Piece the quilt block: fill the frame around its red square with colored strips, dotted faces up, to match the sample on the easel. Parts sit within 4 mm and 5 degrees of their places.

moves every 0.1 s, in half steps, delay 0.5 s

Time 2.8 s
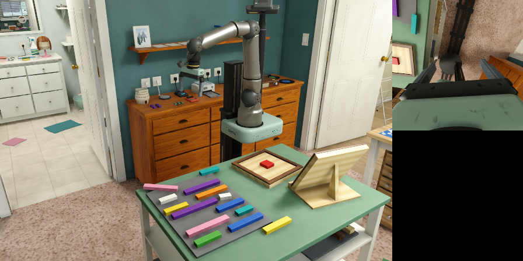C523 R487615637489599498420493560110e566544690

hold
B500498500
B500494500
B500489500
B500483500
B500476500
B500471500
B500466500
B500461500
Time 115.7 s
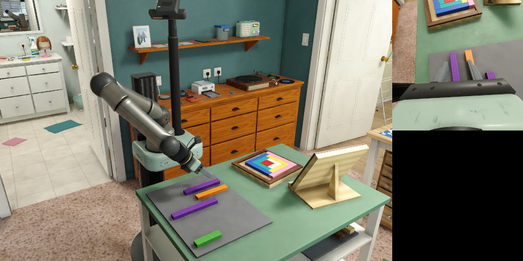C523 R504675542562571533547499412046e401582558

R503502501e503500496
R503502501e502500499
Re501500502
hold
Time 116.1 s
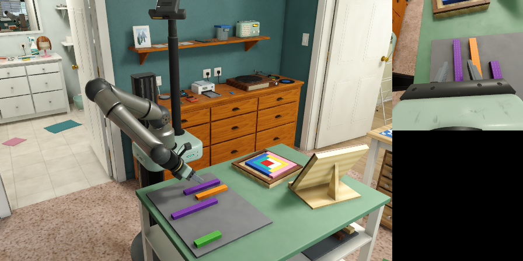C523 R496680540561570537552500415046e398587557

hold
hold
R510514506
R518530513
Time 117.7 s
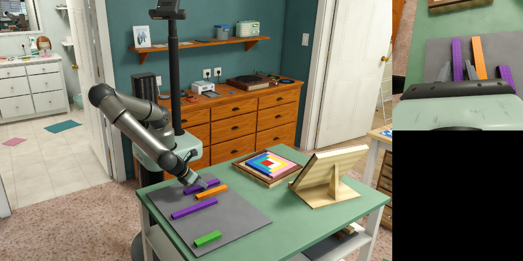C523 R501689543560571537552500415024e402590551

R500482500
R501462502e493480520
R510444510e496468527
R524434523e508460528
R546446543500498500500
R564464561502496499500
R575478569502496499500
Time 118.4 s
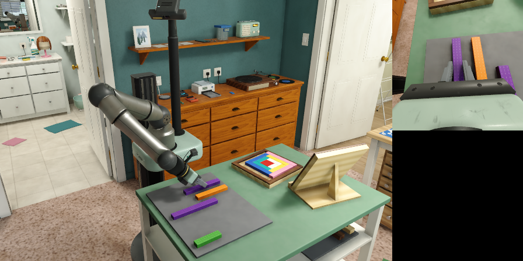C523 R501687543560571536552500415023e402589552

R576486570500496500500
R576490570500496500500e561488479
R576494570500496500500
R576496570499496498500
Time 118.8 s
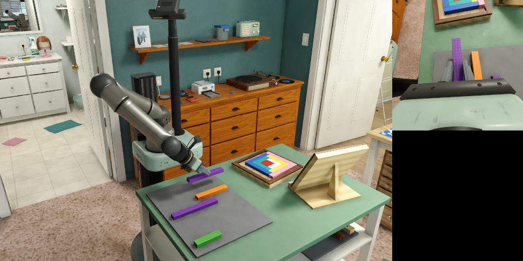C523 R507675549560571536553499415023e404581557

R577498572499496498500
R576500570502496499500
R576500570500496500500
R575502569500496500500
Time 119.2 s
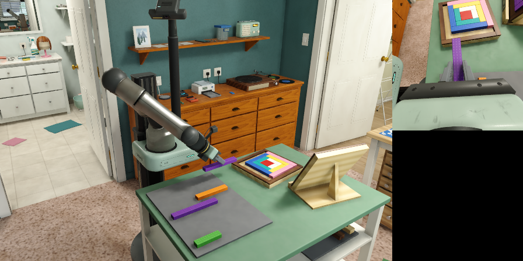C523 R524671564558571539555500417023e418576554

R576504570
R576508570500498500500
R574512570500496500500
R560520556
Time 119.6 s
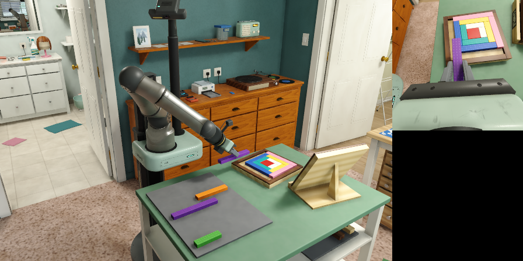C523 R541671580557571541558500419023e436574550

R543528538
R523530522
R506528508
R500520500
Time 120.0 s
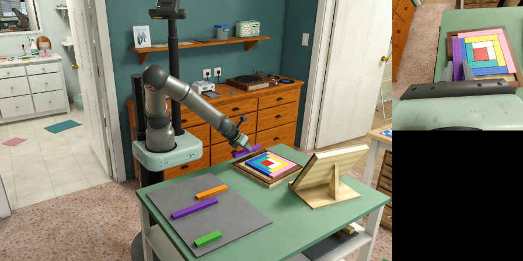C523 R558672596556571542560500420023e459573551

R500510500
hold
hold
hold
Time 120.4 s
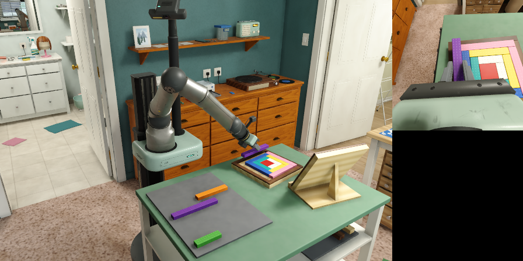C523 R569678606555571543561500421023e474576552

hold
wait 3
R497504499499500498500
R497506499
R499508498
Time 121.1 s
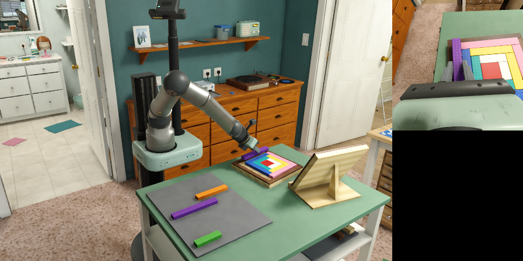C523 R569681606556571543561500421023e476578550

R500510500500498500500
R501510497
R503510496
R502510499
R500508500
R500504500
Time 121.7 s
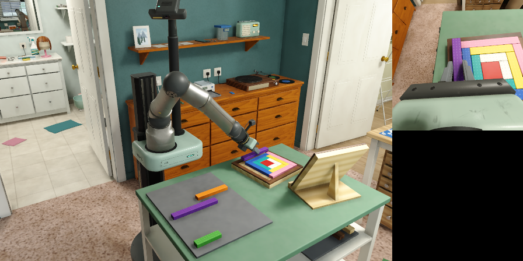C523 R568682605556571543561500421023e476580549

R500502500500500500517
hold
hold
hold
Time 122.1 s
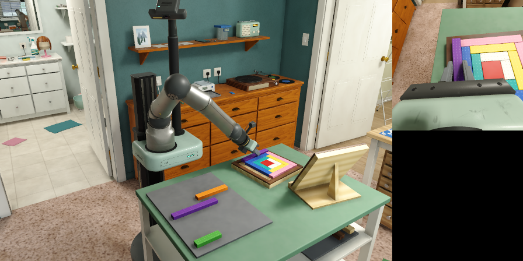C523 R569684605556571544562500421023e477582548

hold
hold
R494482494500502500500
R489466488500504500500
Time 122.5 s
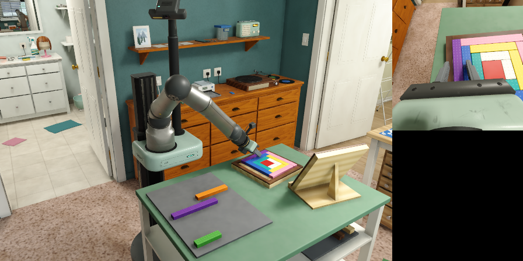C523 R568685605556571543562500421040e477582548

R485462472500514500500
R485466456500526500500
R485476451500532500500
R487486455500536500500
R490492456500538500500
R490492456499538498500e483476523
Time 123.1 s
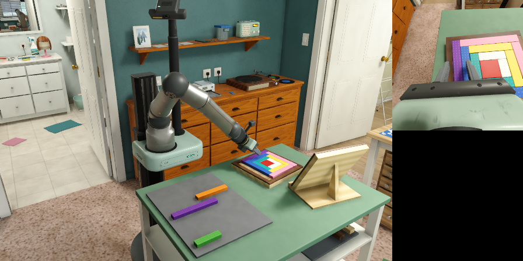C523 R567681604556571543561500420040e474579549

R488494456500538500500
R488496456500538500500
R489496454500538500500
R487496455500536500500
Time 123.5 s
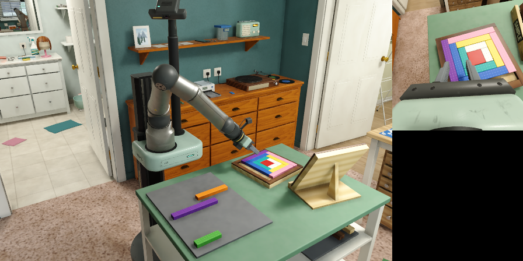C523 R564675594565571528540500408040e465572553

R485496456500536500500
R485498456500538500500
R485498456498538501500
R484498457498538501503
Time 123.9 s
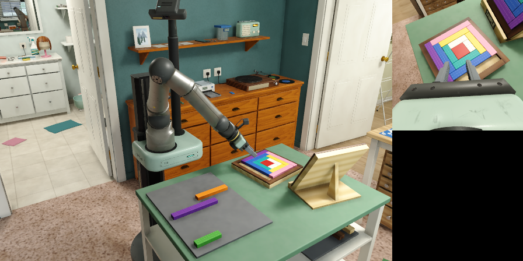C523 R562674584570571508512500401040e462567558

R482498458499538498500
R482500458499538498500
R480500459500538500500
R480498459500538500500
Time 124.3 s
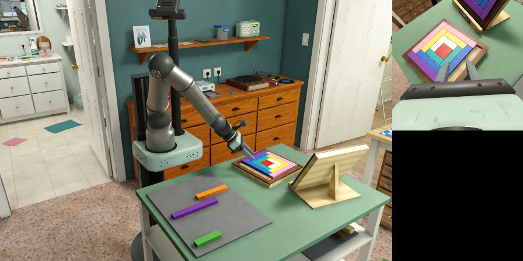C523 R558673574570570488483500401040e461563562

R477498458498538501500
R478498459498538501500
R477498460500538500500
R475500461500538500500
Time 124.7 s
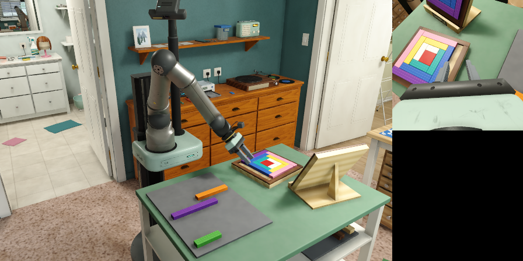C523 R554673564564570468455500411040e463561566

R473502462500538500500
R473502462500538500500
R471500463498538501500
R470500466498538501500
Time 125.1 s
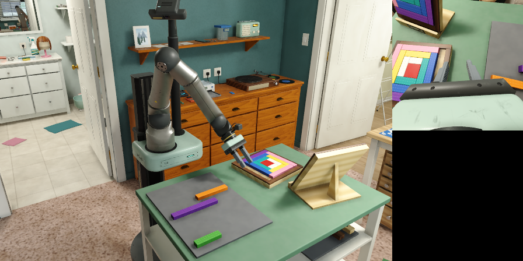C523 R549672554550570449429500430043e467559570

R470500466500538500500
R468500465500538500500
R469500467500538500500
R467502468500538500500
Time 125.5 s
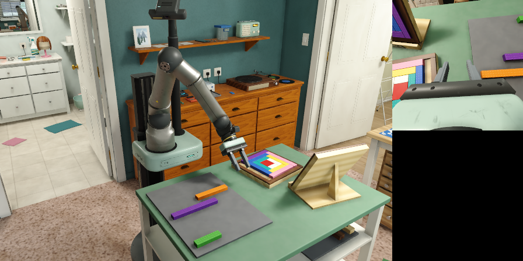C523 R544673546536570438413501450043e469560570

R467502468498538501500
R466502471498538501500
R466502471500536500500
R466502471500536500500
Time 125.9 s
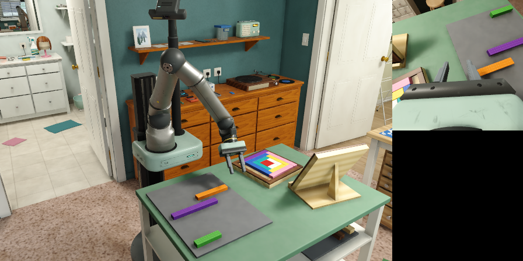C523 R537673538516570430403500478043e472561570

R463502470500538500500
R464502471500538500503e504516478
R463502472498538501500e503518476
R463504474498538501500
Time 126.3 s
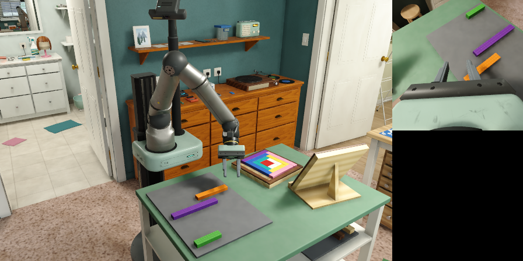C523 R529673531495569428400500507043e474563567

R463504474500538500500
R463502474500538500500
R463504474500538500500
R463506474501538502500
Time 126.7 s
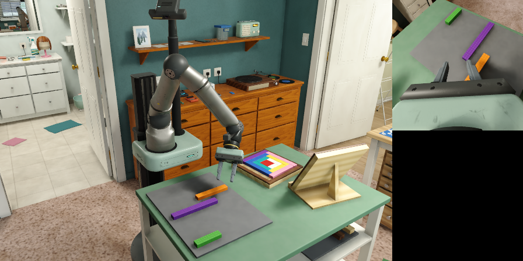C523 R520673524473569433408500539046e475567562

R460506472499538503500
R456508469498534501500
R453514466500526500500e481518474
R451522467500518500500
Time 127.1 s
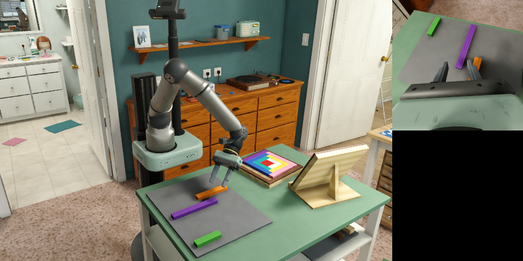C523 R513674519456569443421501561046e475569559

R463524474
R479522486
R488516495500500500500
R494508497
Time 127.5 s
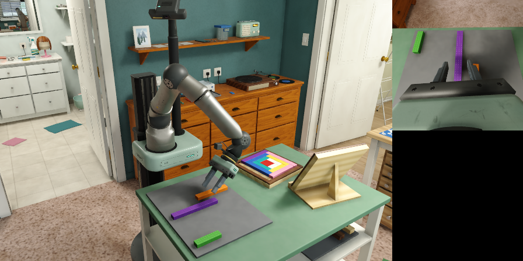C523 R504676513441569457441500581046e475573555

hold
hold
hold
hold
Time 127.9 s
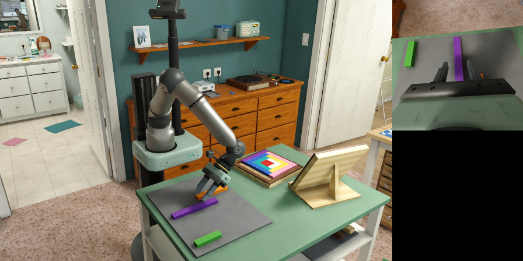C523 R496681507438569462448500585046e472576550

hold
R490516494
R481530490
R480530488
R486524491500500500490
R493516495
R496508497
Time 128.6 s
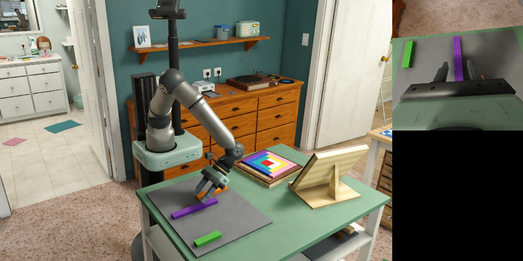C523 R495682507438569462448500585046e472577550

hold
hold
R500502500500500500476
hold
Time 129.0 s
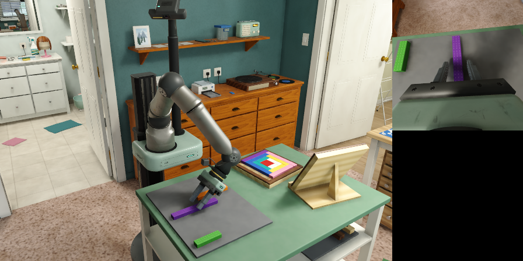C523 R492688505438569462448500585036e471580547

hold
hold
hold
hold
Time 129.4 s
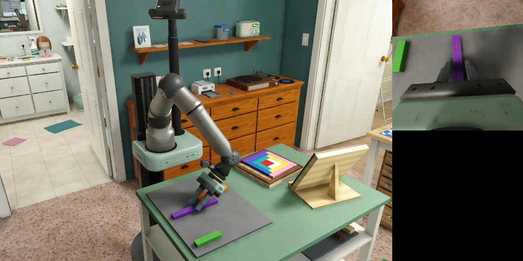C523 R491689504438569462448500585036e471580547

R500482500
R502460504
R511442512500492500500e484464529
R525436521500484500500e486458537
R536448533500476500500e497458540
R545468542500466500500e505466538
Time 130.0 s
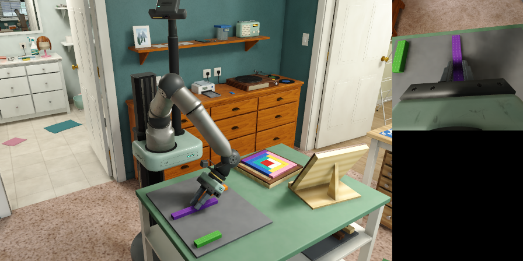C523 R491688504438569462448500585023e471580547

R548482542501462502500
R549488544500464500500
R550492546500464500500
R550494546500462500500
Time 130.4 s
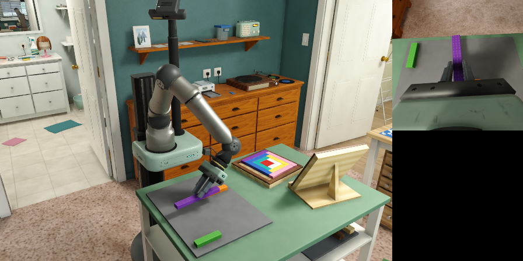C523 R495676508442569457441501581023e469573553

R550496546500462500500
R551496545500464500500e508488519
R551498545502464499500e506490515
R550498546502462499500e505490518
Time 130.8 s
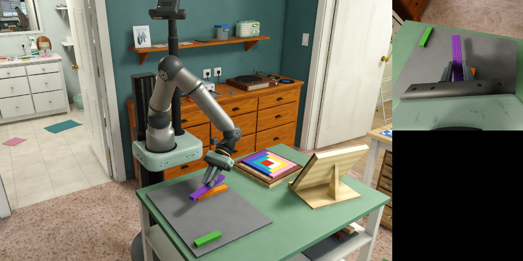C523 R506672517456569442421500561023e470566561

R551498548500462500500
R550498546500462500500
R551500545500462500500
R550500546499464498500
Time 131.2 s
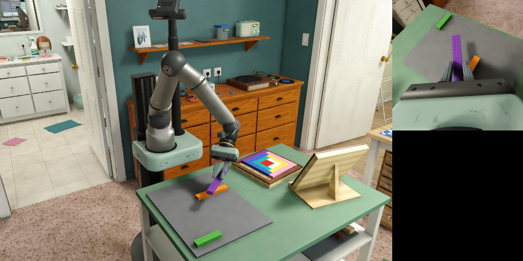C523 R517671528474569432407500536023e472563567

R551500548499464498500
R551500548500462500500e505498504
R551502548502462499500
R550504546502462499500
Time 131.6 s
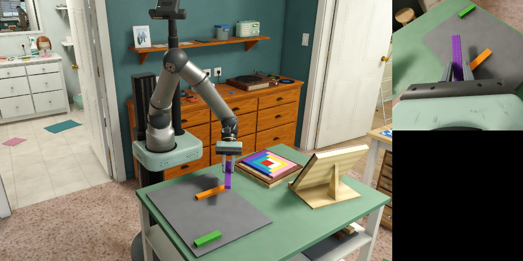C523 R528671538495569428400500507023e474561571

R551502548500462500500
R552504550500462500500
R552508551500462500500
R555512552500466500500
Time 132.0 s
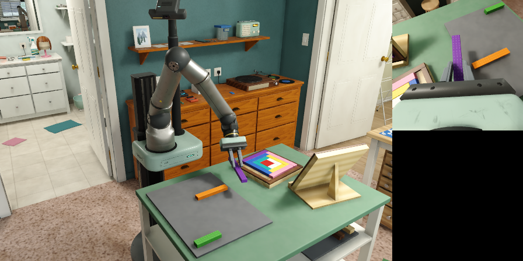C523 R540671549516568429402500478023e476560573

R551520548500478500500e537528480
R542528541502490499500
R527532524502496499500
R510530510
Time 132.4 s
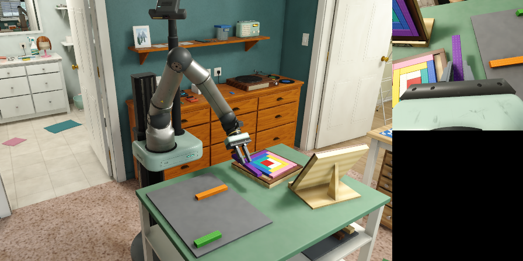C523 R551672560536569437413500451023e478560574

R501518502
R500510500
hold
hold
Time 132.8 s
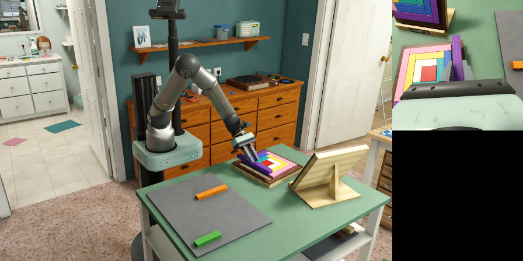C523 R561677570545569443421501439023e486566571

hold
hold
hold
hold
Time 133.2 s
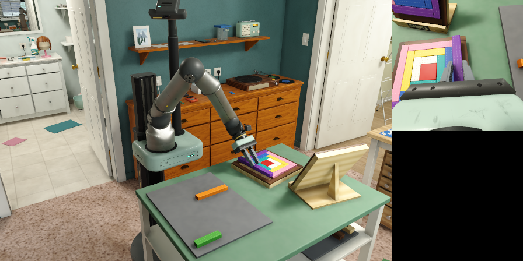C523 R562681570545569443421501439023e491570568

hold
R497500499
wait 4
R499504503497500499500
R497506504
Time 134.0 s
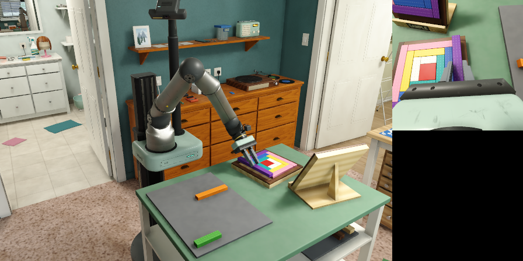C523 R561681570545569443421501439023e490570568

R499508503501500502500
R501510502
R503508501
R503504501501500502500
R501504502504500503500
R502504499
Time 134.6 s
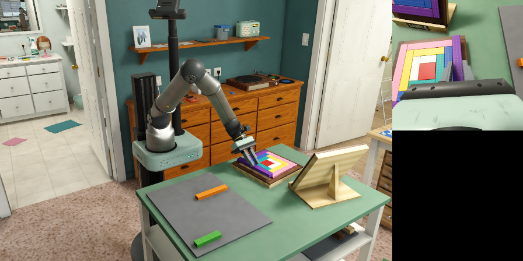C523 R561681570545568442421500439023e491571568

hold
R502502499499500498500
R502506499496500497500
R500506500494500497500
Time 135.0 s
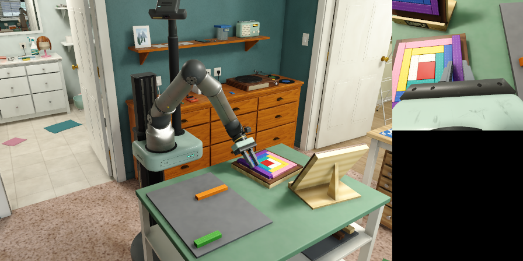C523 R561683570544569443421500439023e492572568

hold
R500502500500500500517
hold
hold
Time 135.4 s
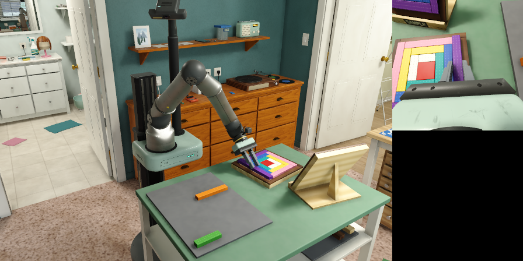C523 R562684570544570443421500439023e493573567

hold
hold
hold
R500482500500500500530
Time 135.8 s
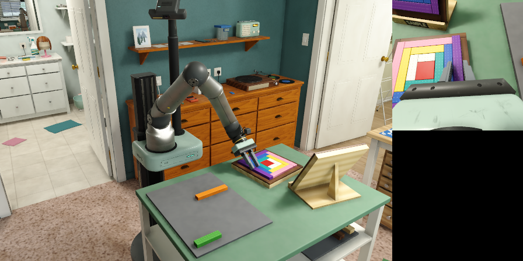C523 R562685570545568442421500439040e494574567

R500462500
R498442501
R500428500
R500414500e437440547
R500408500e432442555
R500416500
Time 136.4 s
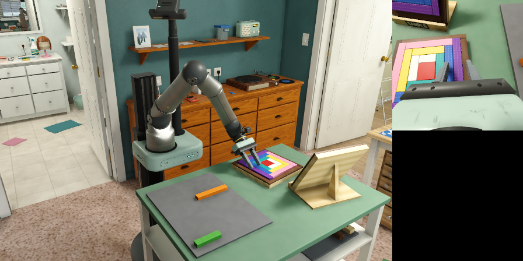C523 R562682570545568442421500439058e493572568

R500430500
R502450499
R502466499
R500482500
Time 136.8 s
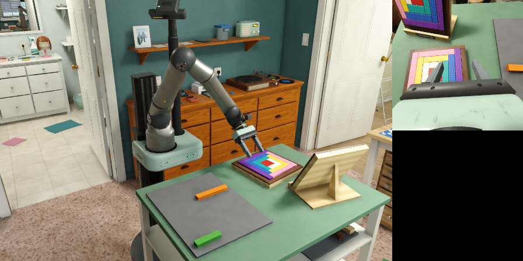C523 R562665570545568442421500439070e482560576

hold
hold
hold
hold
